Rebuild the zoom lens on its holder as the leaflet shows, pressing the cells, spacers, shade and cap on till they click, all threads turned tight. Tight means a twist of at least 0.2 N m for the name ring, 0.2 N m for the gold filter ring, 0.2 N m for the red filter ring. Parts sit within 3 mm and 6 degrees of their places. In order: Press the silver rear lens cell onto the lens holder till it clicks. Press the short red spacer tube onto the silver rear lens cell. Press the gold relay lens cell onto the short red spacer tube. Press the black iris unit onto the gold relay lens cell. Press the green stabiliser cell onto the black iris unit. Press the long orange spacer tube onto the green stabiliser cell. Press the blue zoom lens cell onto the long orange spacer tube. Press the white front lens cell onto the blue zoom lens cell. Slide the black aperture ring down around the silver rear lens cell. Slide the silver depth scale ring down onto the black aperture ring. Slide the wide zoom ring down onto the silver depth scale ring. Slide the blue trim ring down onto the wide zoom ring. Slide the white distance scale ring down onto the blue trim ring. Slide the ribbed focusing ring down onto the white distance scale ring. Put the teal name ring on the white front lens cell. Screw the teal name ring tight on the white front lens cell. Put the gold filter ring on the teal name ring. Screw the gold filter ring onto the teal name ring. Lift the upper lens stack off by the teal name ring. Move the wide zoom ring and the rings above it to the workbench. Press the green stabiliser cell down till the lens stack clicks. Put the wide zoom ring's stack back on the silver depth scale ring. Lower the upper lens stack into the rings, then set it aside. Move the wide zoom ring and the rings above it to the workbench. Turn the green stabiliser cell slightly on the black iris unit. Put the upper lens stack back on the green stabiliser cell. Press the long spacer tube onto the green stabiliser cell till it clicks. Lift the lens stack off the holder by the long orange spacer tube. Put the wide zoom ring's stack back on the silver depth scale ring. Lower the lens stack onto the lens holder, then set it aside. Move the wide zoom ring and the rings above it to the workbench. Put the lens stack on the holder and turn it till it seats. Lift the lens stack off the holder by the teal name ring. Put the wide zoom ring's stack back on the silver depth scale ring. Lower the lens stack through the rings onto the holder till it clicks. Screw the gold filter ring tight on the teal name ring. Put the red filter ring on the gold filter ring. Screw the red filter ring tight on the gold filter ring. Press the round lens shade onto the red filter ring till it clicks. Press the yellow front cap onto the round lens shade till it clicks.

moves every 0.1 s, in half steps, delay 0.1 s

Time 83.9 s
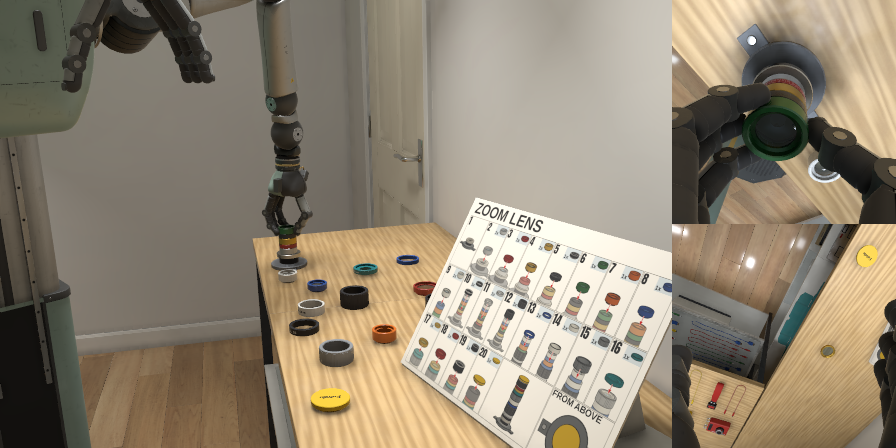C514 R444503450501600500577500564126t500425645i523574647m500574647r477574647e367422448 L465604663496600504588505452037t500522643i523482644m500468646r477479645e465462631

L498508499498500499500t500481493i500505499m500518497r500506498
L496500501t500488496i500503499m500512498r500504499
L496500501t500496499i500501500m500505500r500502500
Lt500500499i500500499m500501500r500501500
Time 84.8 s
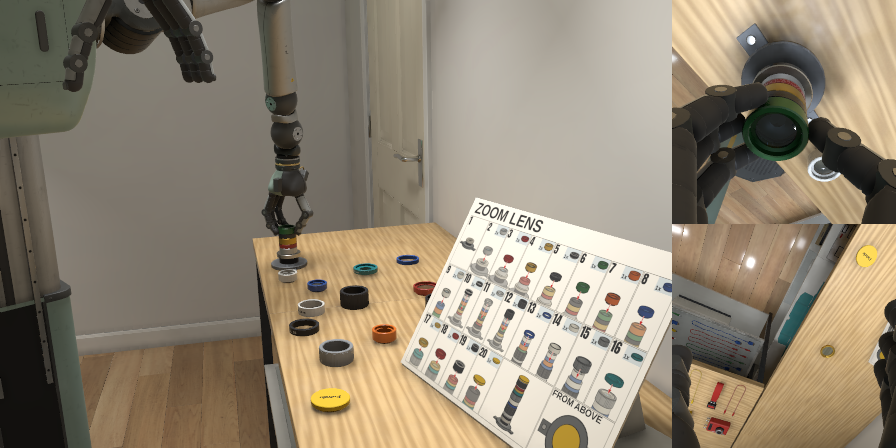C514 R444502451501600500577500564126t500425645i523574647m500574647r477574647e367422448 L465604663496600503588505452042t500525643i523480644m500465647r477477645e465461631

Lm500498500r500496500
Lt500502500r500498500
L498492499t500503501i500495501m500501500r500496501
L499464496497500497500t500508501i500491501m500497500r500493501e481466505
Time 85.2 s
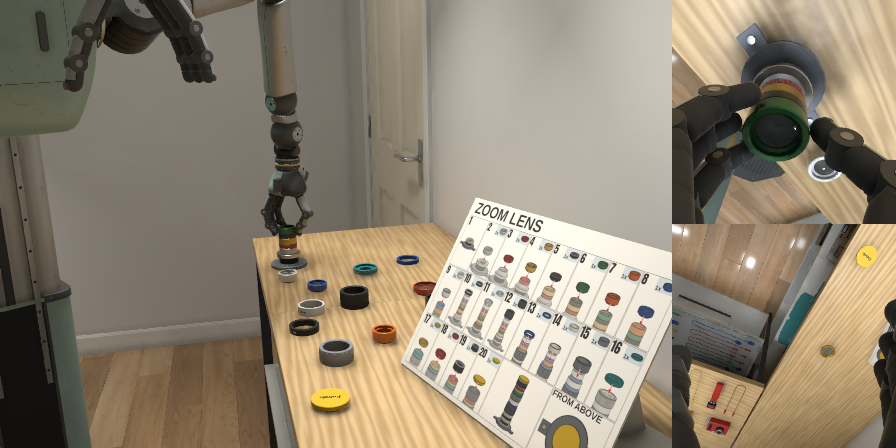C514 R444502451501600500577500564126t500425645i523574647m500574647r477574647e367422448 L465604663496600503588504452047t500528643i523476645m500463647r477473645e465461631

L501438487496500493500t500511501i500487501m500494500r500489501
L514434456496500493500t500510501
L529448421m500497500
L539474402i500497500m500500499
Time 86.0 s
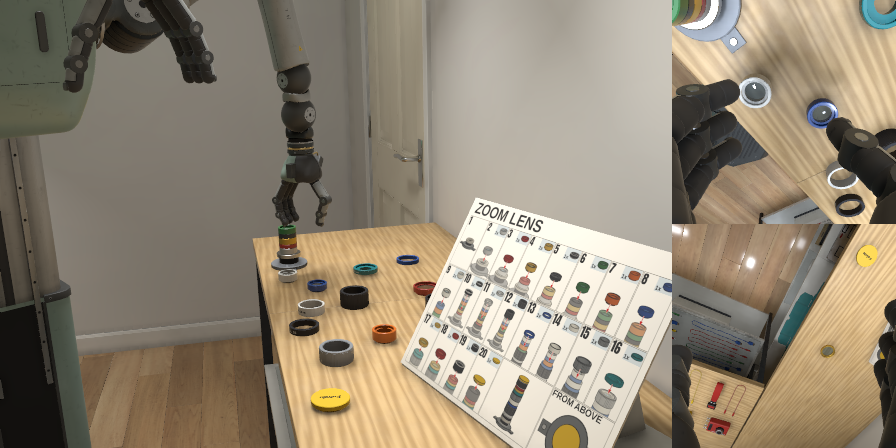C514 R444503450500600500577500564126t500425645i523574647m500574647r477574647e367422448 L478592633500600500588500452062t500539645i523462646m500460646r477462646e461444626

L542520393
L541520396
L542520391
L544520393
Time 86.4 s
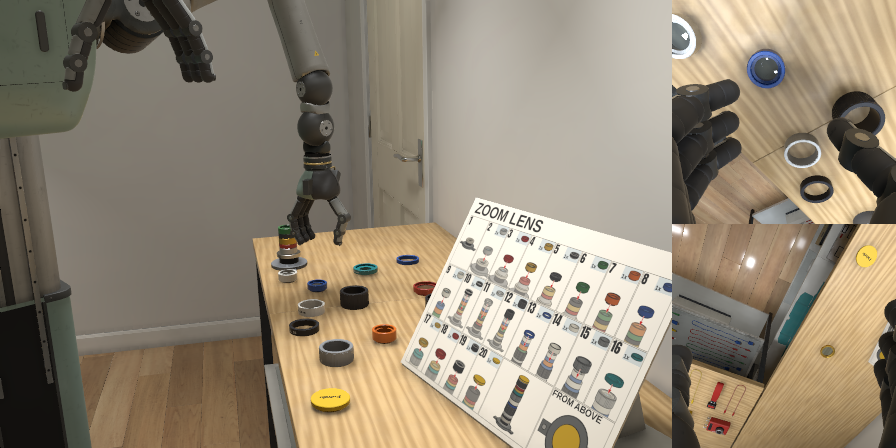C514 R444502451501600500577500564126t500425645i523574647m500574647r477574647e367422448 L488597609500600500588500452061t500540645i523462646m500461646r477462646e466451626

L545520395
L544520391
L542520391
L542520393
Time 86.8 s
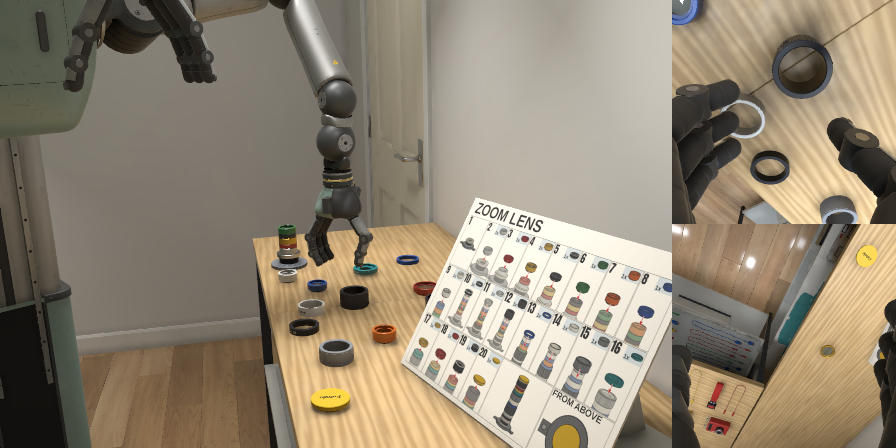C514 R444503451500600500577500564126t500425645i523574647m500574647r477574647e367422448 L498601585500600500588500452061t500540645i523462646m500461646r477462646e473466624

L542520393
L542518393
L544518391
L541520396
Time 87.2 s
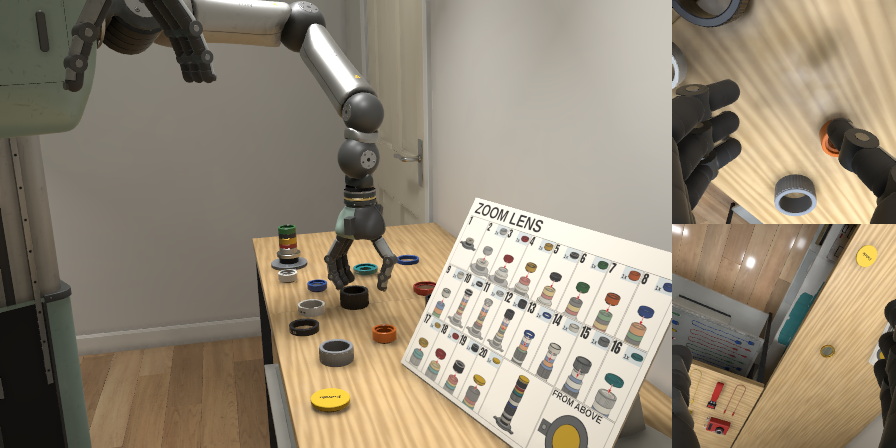C514 R444502451501600500577500564126t500425645i523574647m500574647r477574647e367422448 L508606561500600500588500453061t500540645i523462646m500461646r477462646e480487617

L535522405e523582425
L524530435
L511534469
L500524492
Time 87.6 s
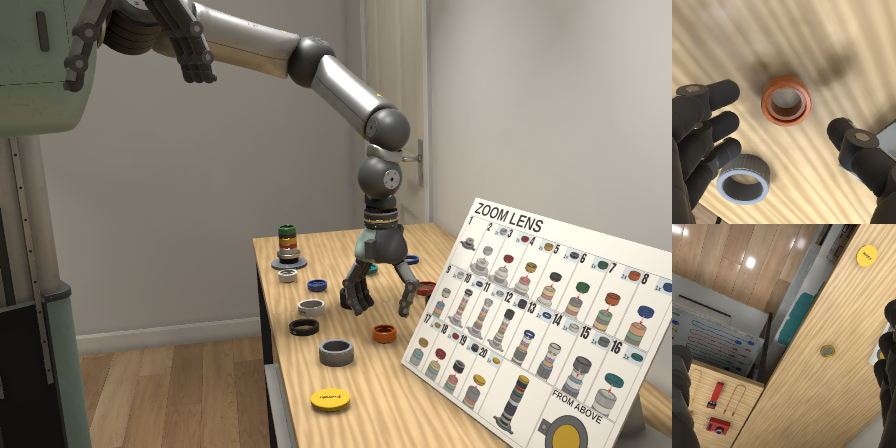C514 R444503450500600500577500564126t500425645i523574647m500574647r477574647e367422448 L515612544500600500588500453061t500540645i523462646m500461646r477462646e484505603

L498508500
hold
hold
L498518499t500498500i500502500m500502500r500502500
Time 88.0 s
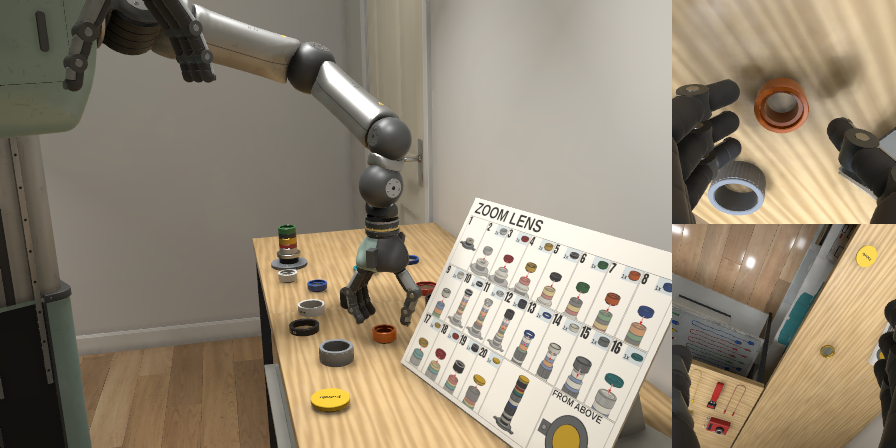C514 R444502451501600500577500564126t500425645i523574647m500574647r477574647e367422448 L515615544500600500588500453061t500540645i523462646m500461646r477462646e484507601

L499536496500502500500t500497500
L500534498t500487498i500506499m500507499r500507499
L500520500t500498500i500502500m500502500r500502500
L496510501t500498500m500501500r500501500
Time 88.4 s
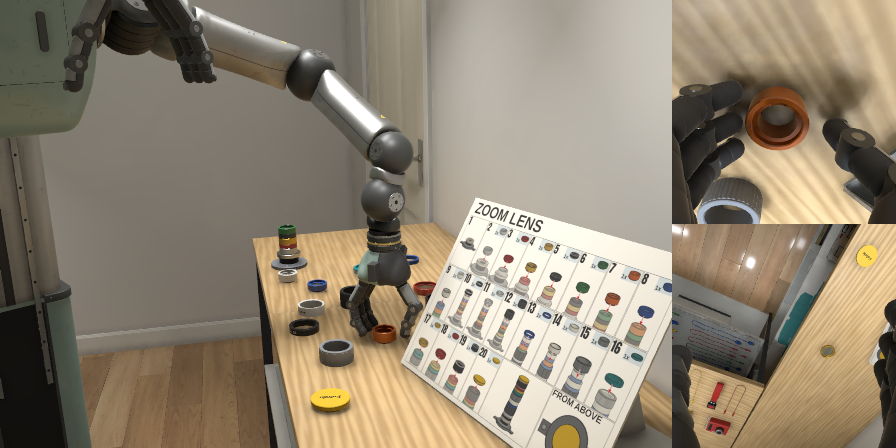C514 R444503450500600500577500564126t500425645i523574647m500574647r477574647e367422448 L516621543500600500588500452051t500534644i523466646m500465646r477466646e484511599

Li500501501m500501501r500501501
hold
L498496500t500499500
Lt500495501i500504500m500504500r500504500
Lt500492501i500507500m500507500r500507500
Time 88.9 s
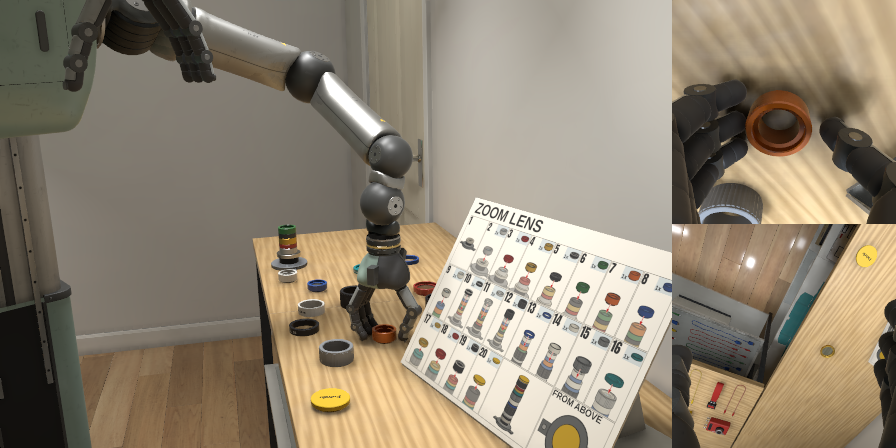C514 R444502451501600500577500564126t500425645i523574647m500574647r477574647e367422448 L516622543500600500588500452051t500534644i523467647m500466647r477467647e484512598

Lt500489501i500510500m500510500r500510500
Lt500495500i500511500m500511500r500511500
Lt500500499i500505500m500500499r500506500
Lt500497499i500500499m500503499r500500499
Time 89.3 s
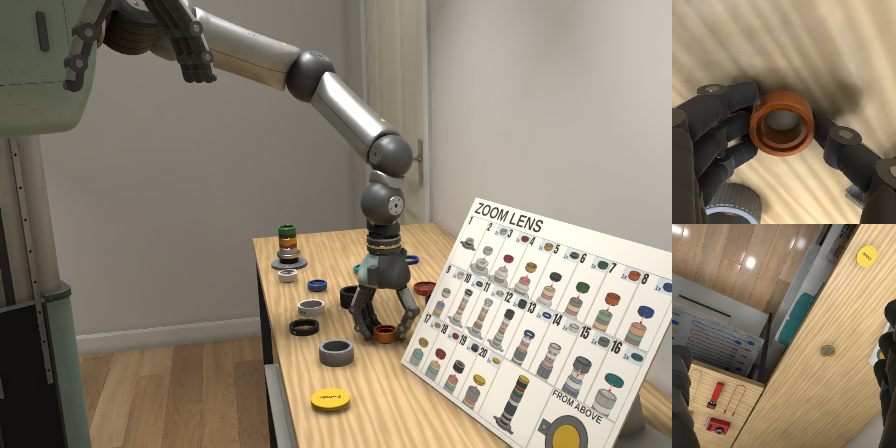C514 R444503451501600500577500564126t500425645i523574647m500574647r477574647e367422448 L516622543500600500588500452040t500528646i523474647m500471647r477474647e484512598

Lt500485495i500503498m500508497r500503498
Lt500475492i500509497m500514497r500509497
Lt500469487i500514496m500519495r500514496
Lm500523494
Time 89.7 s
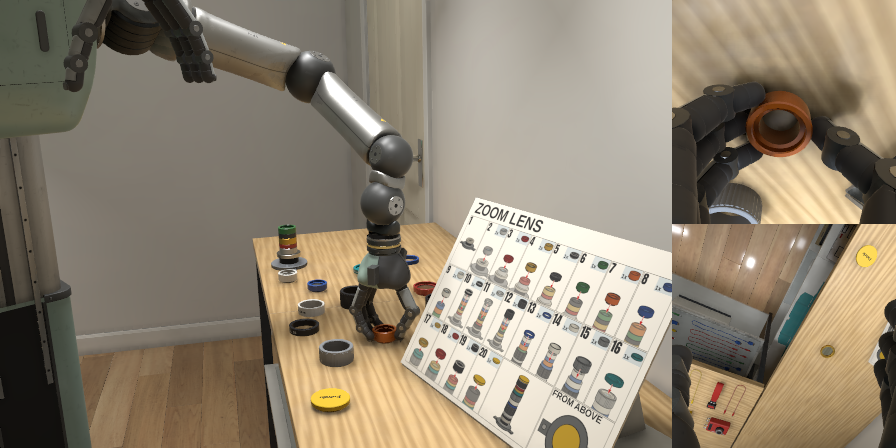C514 R444503451500600500577500564126t500425645i523574647m500574647r477574647e367422448 L516622543500600500588500452038t500525644i523479645m500469647r477480645e484512598

Li500513496m500525493
Lt500475489r500508497
Li500512496m500524493
Lt500476490
L497492503m500523494r500507498
L494464508t500477491
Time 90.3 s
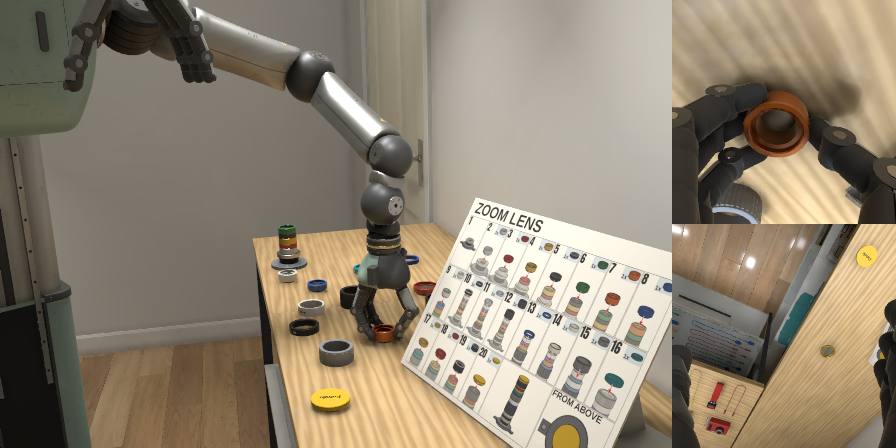C514 R444502451501600500577500564126t500425645i523574647m500574647r477574647e367422448 L516622543500600500588500452037t500523644i523480646m500469647r477483645e484512598

L488436519
L471432552i500511497
L453444587
L445452608
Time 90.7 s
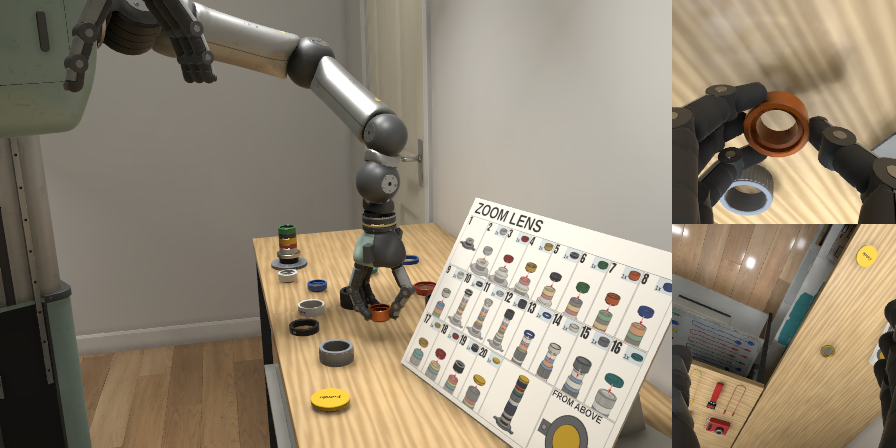C514 R444503450500600500577500564126t500425645i523574647m500574647r477574647e367422448 L513612548501600500588499452037t500523644i523480646m500469647r477483645e483503606

L444456610
L445460608
L447464607
L445468608t500478492i500511496r500506498e463400527
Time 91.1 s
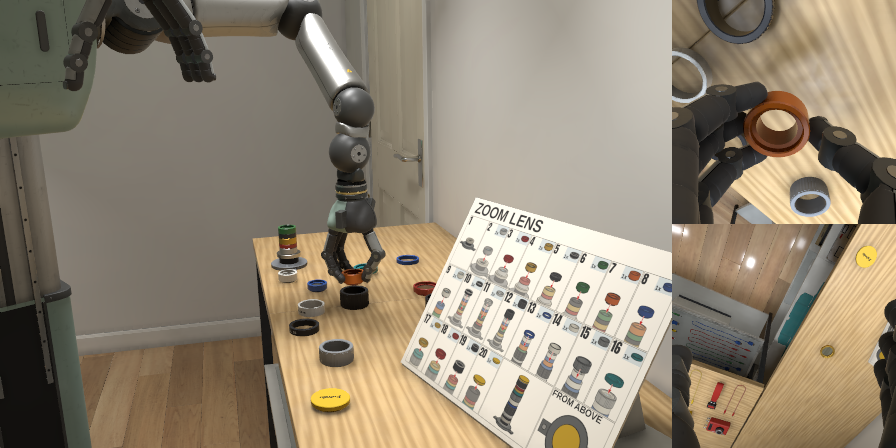C514 R444502451501600500577500564126t500425645i523574647m500574647r477574647e367422448 L502602572501600500588499452037t500523644i523480646m500469647r477483645e477478621

L445470608e460410522
L446470609
L443470614
L443472614500498500500
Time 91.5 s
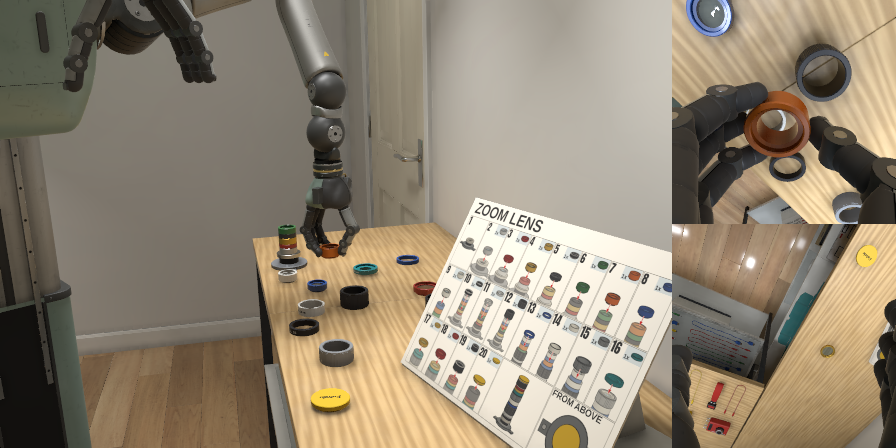C514 R444502451501600500577500564126t500425645i523574647m500574647r477574647e367422448 L491596596501600500587499452037t500524644i523480646m500469647r477483645e469457625

L445472608
L447472607t500478492i500510497m500521494
L446472609t500479492e468464505
L444472612e469472509
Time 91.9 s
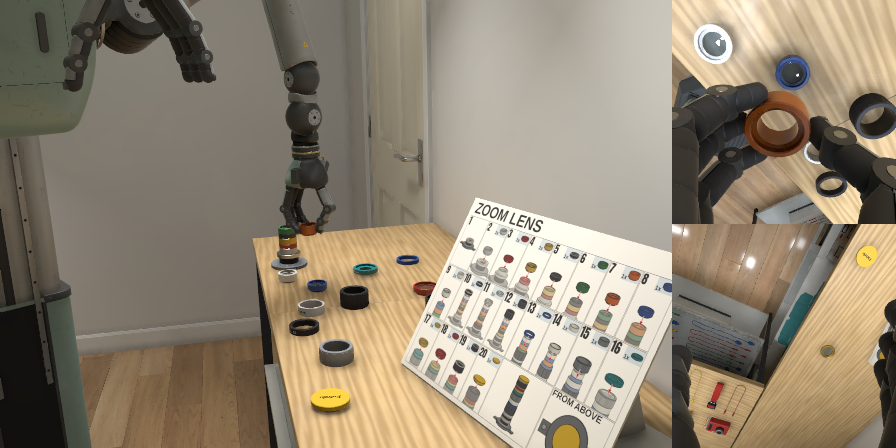C514 R444502451501600500577500564126t500425645i523574647m500574647r477574647e367422448 L479590620500600500588500452037t500524644i523480645m500469647r477483645e461444625

L444474610
L445478608
L450486600
L458500582
